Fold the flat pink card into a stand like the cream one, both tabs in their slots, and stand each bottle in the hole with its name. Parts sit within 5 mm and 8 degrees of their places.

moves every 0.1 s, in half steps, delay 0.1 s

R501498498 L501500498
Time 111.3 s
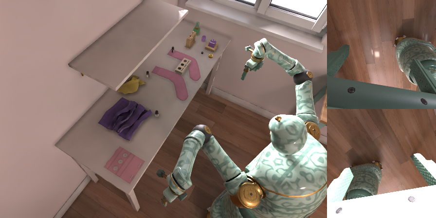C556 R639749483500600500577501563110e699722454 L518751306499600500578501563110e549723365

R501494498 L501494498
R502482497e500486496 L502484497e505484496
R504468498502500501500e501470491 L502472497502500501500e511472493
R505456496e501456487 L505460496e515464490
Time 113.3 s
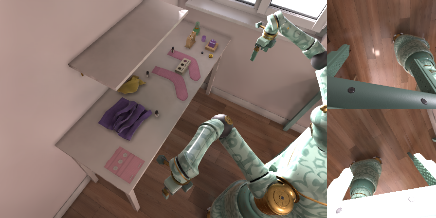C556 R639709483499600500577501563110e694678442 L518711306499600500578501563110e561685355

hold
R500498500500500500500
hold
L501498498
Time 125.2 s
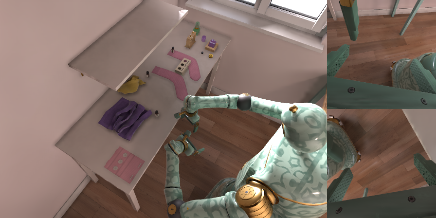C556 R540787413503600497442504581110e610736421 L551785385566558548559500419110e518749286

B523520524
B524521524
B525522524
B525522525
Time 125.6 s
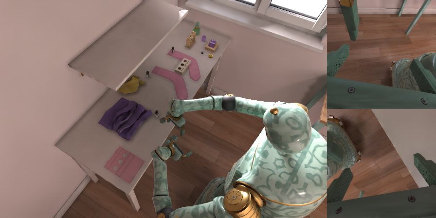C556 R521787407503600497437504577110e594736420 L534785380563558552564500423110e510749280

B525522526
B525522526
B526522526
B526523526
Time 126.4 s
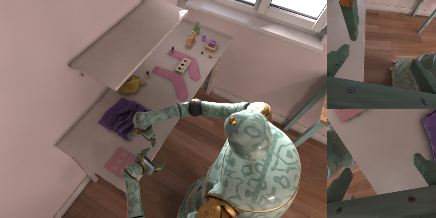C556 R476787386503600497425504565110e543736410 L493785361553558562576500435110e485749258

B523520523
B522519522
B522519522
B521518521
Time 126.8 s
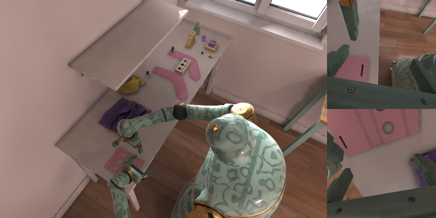C556 R461787376504600497421504561110e529736405 L479786353550558565580500440110e478749250

B519517519
B518515518
B516514516
B515513515
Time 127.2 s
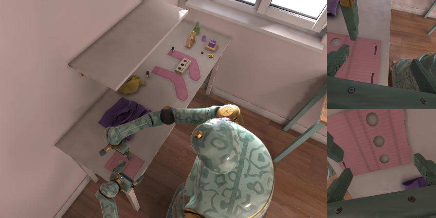C556 R446787366504600498417504556110e512736399 L466785344546557568583500444110e471749241

B514512513
B512510512
B510508510
B508507508
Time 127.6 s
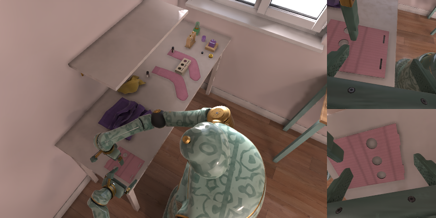C556 R437788359504600498415504553110e501736394 L458786338543557570585500448110e467749234

L502498501 B506506507
B505504505
B503502503
hold
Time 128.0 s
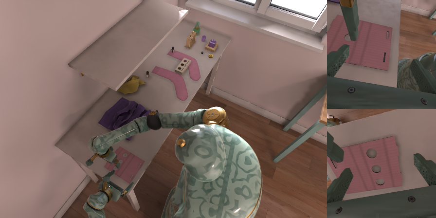C556 R433787355504600498414504551110e495736391 L454786334542557571586500449110e464749231

hold
hold
hold
L500500500500500500460
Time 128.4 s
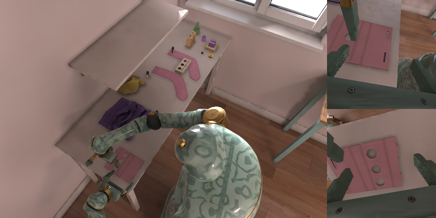C556 R433787355504600498414504551110e495736391 L454785334541558571586500449110e464749231

R503510499 L503508502500500500460
R505522499 L507518504500500500460
R509536496 L510532506500500500460
R512548495 L512540507500500500460
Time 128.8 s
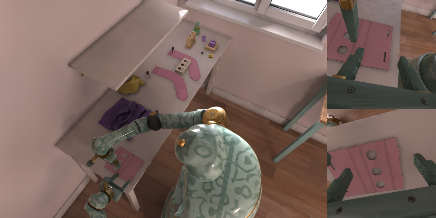C556 R434792355504600498414504551110e496739390 L455790335542557570586500449033e465751232

R512552495 L512544507500500500487
R511550497500502500500 L512544507
R508536498 L509540505
R505522499 L505534503
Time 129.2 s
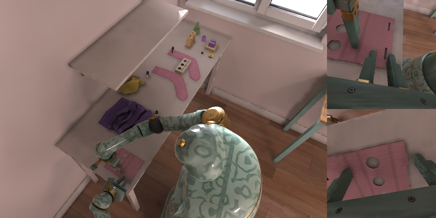C556 R436803354504600498415505552110e498744389 L458799337542557570586499449020e468755234

R503512499 L503524502
R501506498 L502520501
R501504498 L500516500
R501504498 L499520497
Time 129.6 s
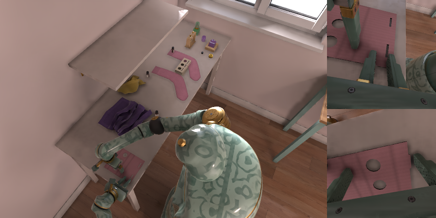C556 R436804354503600498415504552110e499744389 L458802338542557571586500449020e469756236

hold
hold
R505502499 L502520497496500502500
R511502497
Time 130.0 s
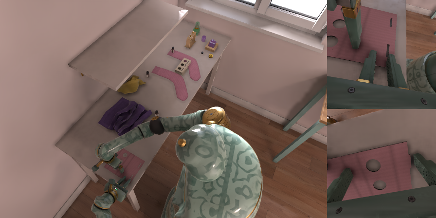C556 R436804354503600498415503552110e499744389 L458802337542555572586500449020e469756236

R511500497
R510500499 L504520498
R506496497
R506490494
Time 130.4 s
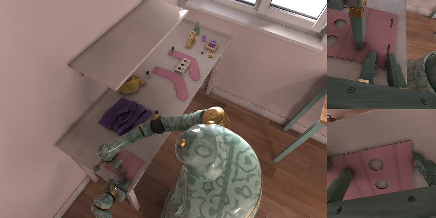C556 R438804354503600499415503552110e500745390 L458802338542555572586500449020e469756236

R507482492
R510478492
R511472490
R512468488
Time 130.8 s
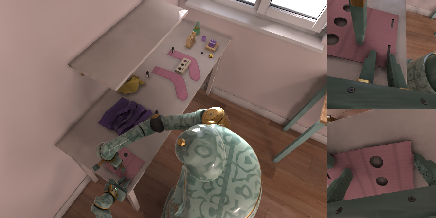C556 R439799354503600499415503552110e499744392 L458802338542555572586500449020e469756236

R515464486
R522462483
R527464481
R531466479
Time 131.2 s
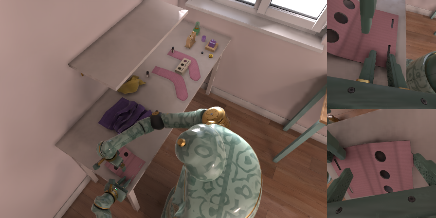C556 R442791352502600499415502553110e499741395 L458802338542555572586500449020e469756236

R533472475
R529480478
R514496487
R498508499
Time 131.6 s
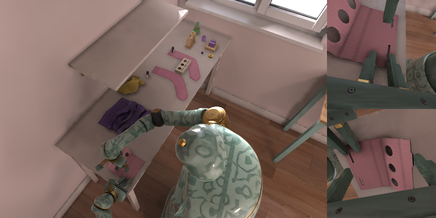C556 R446786349502600499415502553110e499740397 L458802337542555572586500449020e469756236

R484520507
R475528511495498497500
R474530513487500495500
R473526514478500494475
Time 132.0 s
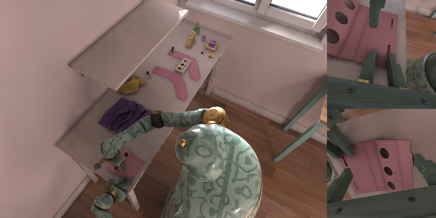C556 R441791352504600494415506552110e499742395 L458802337542555572586500449020e469756236

R465524521472502493500
R457524526467504493460
R455522525467504493460
R462520522471506495460
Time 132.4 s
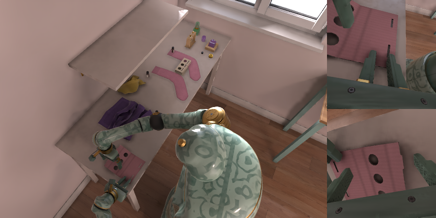C556 R433796357509595472416523550087e498741392 L458802337542555572586500449020e469756236

R477512512483504497469
hold
hold
hold
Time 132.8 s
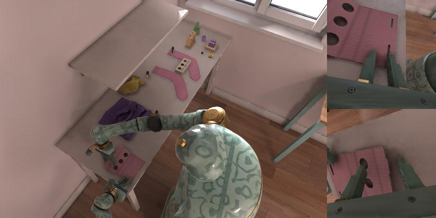C556 R430798358510593464418528549056e496739390 L458802337542555572586500449020e469756236

hold
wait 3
R497502501
hold
hold
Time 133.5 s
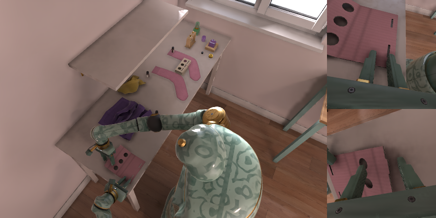C556 R430798358509593465418527550056e496739390 L458802337542555572586500449020e469756236

hold
R513508494498502499500
R523514488498504499500
R519512491
R510506494
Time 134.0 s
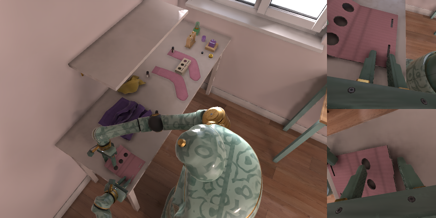C556 R433799357509593464418528551056e498742392 L458802337542555572586500449020e469756236

R505496496500500500500
R504488498
R506480497
R508474493
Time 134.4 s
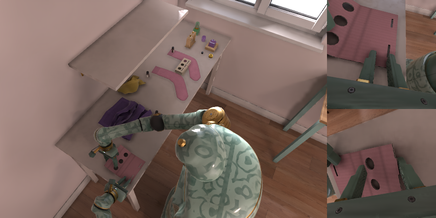C556 R434798356508593464419527551056e500744393 L458802337542555572586500449020e469756236

R512470491
R515468490
R519468488
R521468487
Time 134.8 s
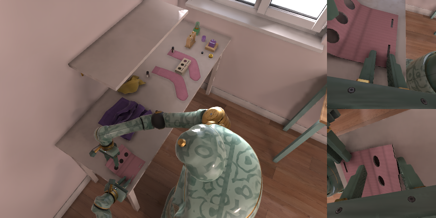C556 R437792354508593464419527551056e501744397 L458802337542555572586500449020e469756236

R521474487
R516482488
R508492493
hold
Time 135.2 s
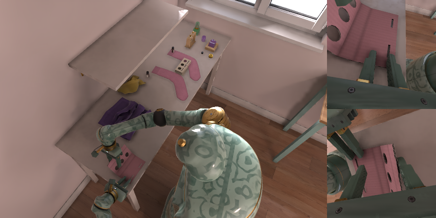C556 R441786352508593464419527551056e503743400 L458802337542555572586500449020e469756236

hold
R500500500500500500460
R500500500500500500460
R500500500500500500461
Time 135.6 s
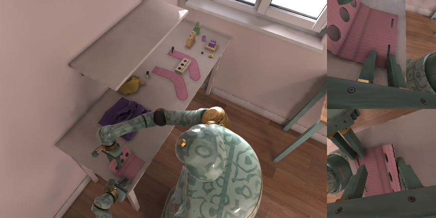C556 R442786351508593464419527551039e503743401 L458802337542555572586500449020e469756236

hold
hold
hold
R499506497513500521500
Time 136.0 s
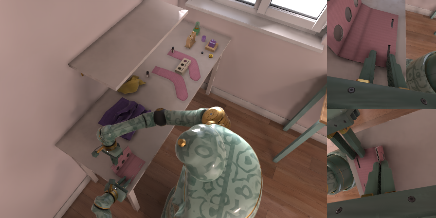C556 R442786351508593464419527551002e503743401 L458802337542555572586500449020e469756236

R497510498526500543500
R494510499526500543500
R489512503523500536500e524528502
R482520508526500543500
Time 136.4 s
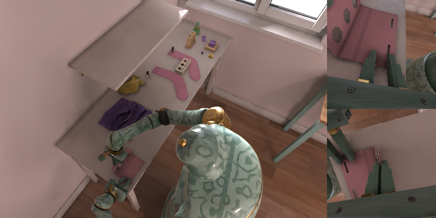C556 R441787352483596480416496553002e508747404 L458802338542556572586500449020e469756236

R477526512533500554500
R478532510536500561500
R481534509536500558500
R487530506528500544500
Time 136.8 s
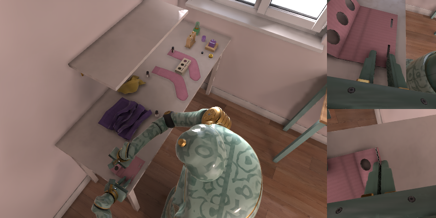C556 R436792355440580506430444544003e518757404 L458802337542555572586500449020e469756236

R493522505516500523500
R497512501501502498500
R500502500488502477500
R503494499475502455500
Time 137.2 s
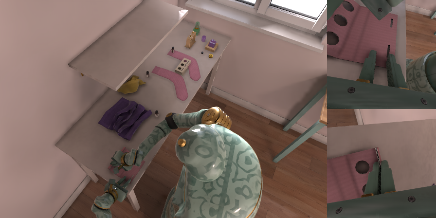C556 R435794355435576510434438542002e519759404 L458802337542555572586500449020e469756236

R504488498468502444500e460466497
R502488497471502451500
R502490497480502467540
R502494497489500482540
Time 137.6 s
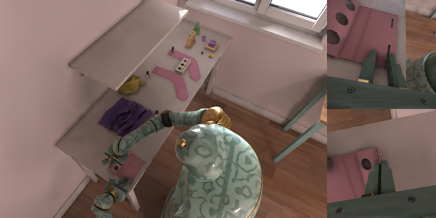C556 R436792355466594491418476552002e512752404 L458802337542555572586500449020e469756236

R498498499496500495540
R497500501500502500540
R499500502502502501540
R499500502500500500531
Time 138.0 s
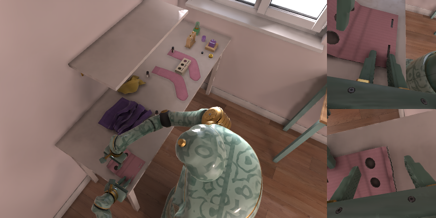C556 R436791354471595488417481553089e510751403 L458802337542555572586500449020e469756236

R499500502500500500500
hold
hold
hold
R509516496497500494500
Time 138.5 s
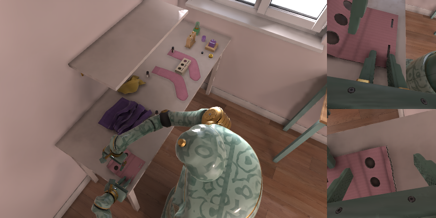C556 R436791354471595488417481553110e510751403 L458802337542555572586500449020e469756236

R523534493492500486500
R536548491487500479500
R541550489485502478500
R540522484490502485500
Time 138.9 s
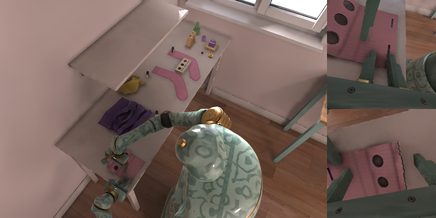C556 R441797353480596483416492553110e512753403 L458802337542555572586500449020e469756236

R533488482
R534468481
R537460476
R542462471
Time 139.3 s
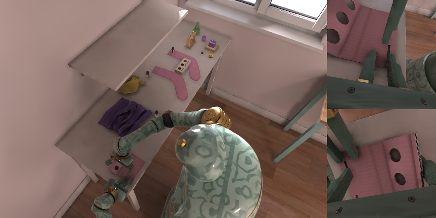C556 R449797349485597479416499555110e514754404 L458802337542555572586500449020e469756236

R545468471
R545474471
R545482471
R546494469
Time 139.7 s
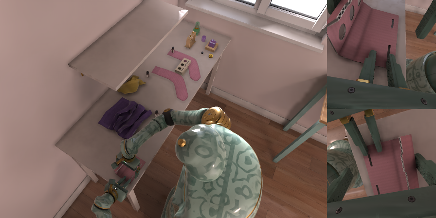C556 R459790343485597479416499555110e515753407 L458802337542555572586500449020e469756236

R546506469
R545518471e518524489
R538526474
R527526481
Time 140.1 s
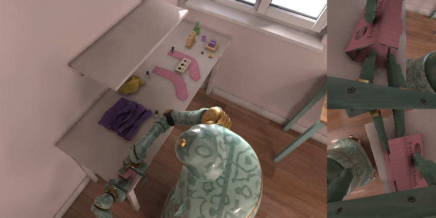C556 R469790337485597479416499555110e517755406 L458802337542555572586500449020e469756236

R517520487
hold
R501504498
hold
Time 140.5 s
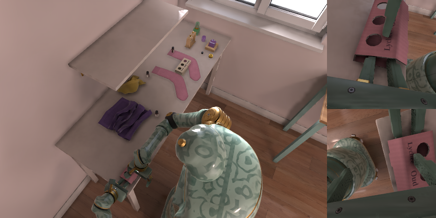C556 R473794334485597479416499555110e519758404 L458802337542555572586500449020e469756236

hold
hold
L499508497
L499496495
L494492490
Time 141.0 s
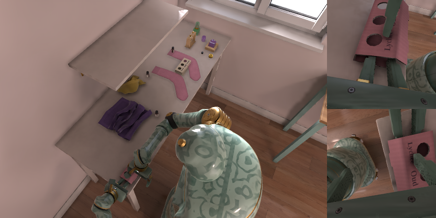C556 R473794334486597479416500554110e519758404 L458802337542556571586500449020e469756235

L486492480
L482494476
R500504500 L482496476500500500540
R500506500 L487496483500500500540
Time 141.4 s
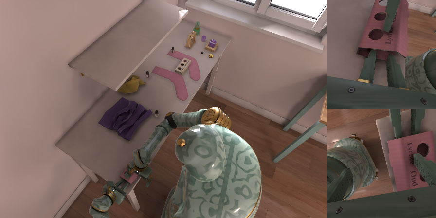C556 R473794334486597479416500554110e519758404 L455801334542557571586500449020e468754233

R500510500 L492496493500500500540
R500512500 L496498500500500500540
R500510500 L498500499500500500540
L500500500500500500519
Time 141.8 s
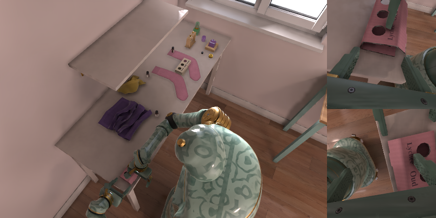C556 R473795333486597479416500554110e520759404 L453800331542557571586500449091e468753232

R500504500
hold
hold
L510498515500504500500
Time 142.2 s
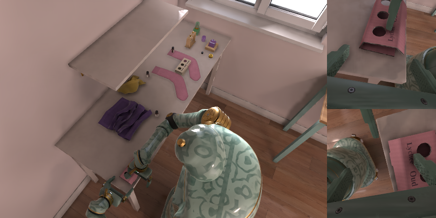C556 R473796333486597479416500554110e520759404 L453800331542557571586500449110e468753232

L520498530500506500497
R499502502 L525500545
L530500552500502500495
L529496549
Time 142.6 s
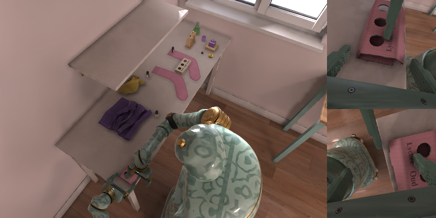C556 R473796333486597479416500554110e520759404 L457800339544557569585500447101e467755238

L522498541500500500496
R497502501 L511502525
R496502502 L498506511500500500488
R495500504 L494506503
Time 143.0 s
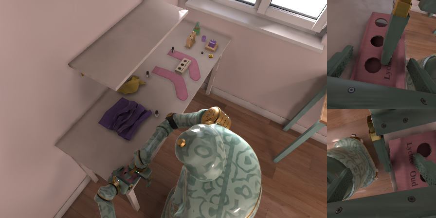C556 R473796333486597479416500554110e520759404 L461800346544557569584500446097e467756242

R496502502 L492504502500498500490
R495502504 L492502502
R496506502 L494502503498500499490
R495506504 L493500505
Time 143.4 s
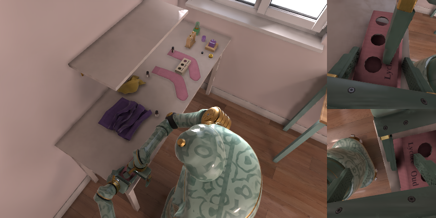C556 R472795334485597479416499554110e520759404 L460801347543557570585500447077e467757244

R495506504 L494500503
hold
L497498501
hold
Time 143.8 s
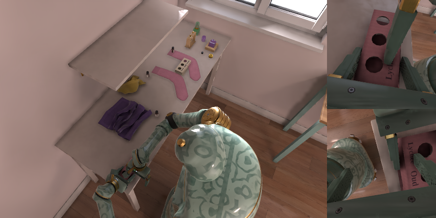C556 R471796335485597479416499554110e520759404 L459801348544557569584500447069e466756245

hold
hold
R500500500500500500500 L500500500
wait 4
R504502498 L503498499500500500490
R506504497499500497500
